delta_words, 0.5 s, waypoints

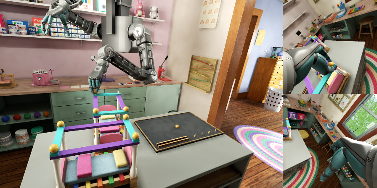R -448 -10 867, 0 100 0, -56 0 -83, 96, tips 15 -12 123, 21 106 124, 4 106 125, -13 107 122. L -230 272 765, 0 100 0, 24 0 97, 8, tips 15 -32 124, 16 -64 125, 7 -45 64, -10 -42 58. Base. Camera 507, 2 34 94, 100 -6 0

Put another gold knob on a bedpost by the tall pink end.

R right 0 L up 2 open 3t500503500i500497500m500500500r500500500 B500500500
